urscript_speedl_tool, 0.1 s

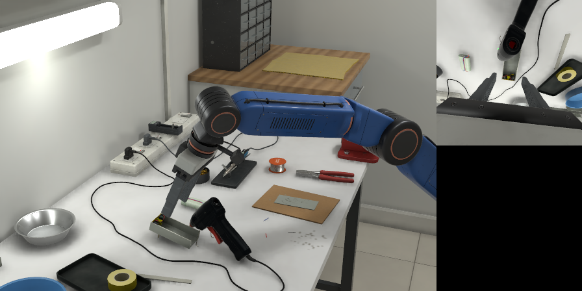R -105 688 1299, -37 91 17, -41 0 -91, 72. Camera 790, 0 38 92, 100 0 0

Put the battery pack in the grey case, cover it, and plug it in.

speedl(in_tool([0.000, 0.000, 0.000, 0.00, 0.00, 0.00]), a=5)
rq_move(112)
